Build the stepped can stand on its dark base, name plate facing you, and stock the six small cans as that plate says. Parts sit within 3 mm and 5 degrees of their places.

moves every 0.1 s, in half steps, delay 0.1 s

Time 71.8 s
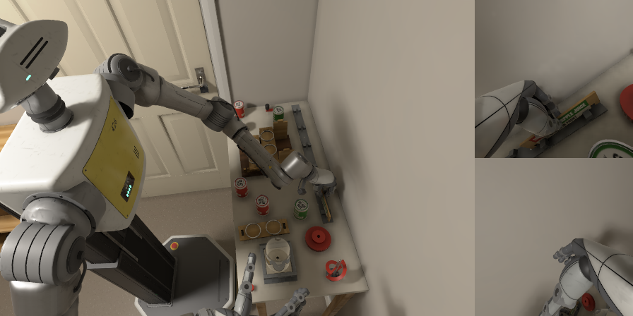C553 R501659289554499584578538450103t509490633i525612635m507613635r489613631e385698238 L555762393503600500400503493000t517457634i525441635m507441636r489456568e459693444

L499448502t502481492r500500497e511482517
L499442502t502480492r500499497e511482517
L497436501t501480492r500499497e512480520
L497430501t501480492r500499497
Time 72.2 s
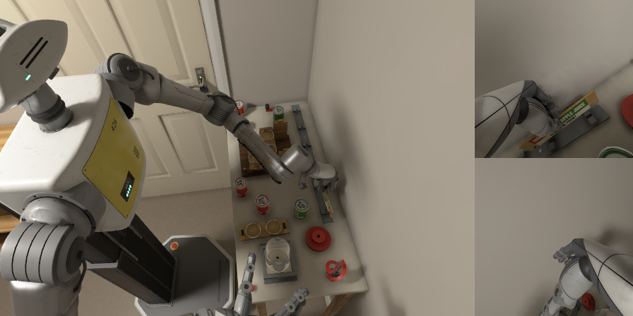C553 R501659289554499584578538450103t509490633i525612635m507613635r489613631e385698238 L555752393503600500400503493000t517457634i526441635m506442635r489456564e461689449

L499426502t501480492r500499498
L499424502t501481492r500499498
L499422502t501481492r500499499
L494422503t501481492r500499499e517470519
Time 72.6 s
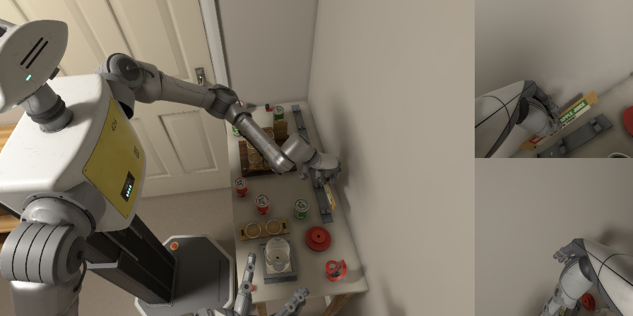C553 R501659289554499584578538450103t509490633i525612635m507613635r489613631e385698237 L555737393503600500400503493000t517457634i526441635m506442635r489455561e463685453

L476426519t501480492m500510495e503472536
L453434536t501480493e483478552
L429462554500500500500t501481493e455490564
L414490564t501480492e435498572
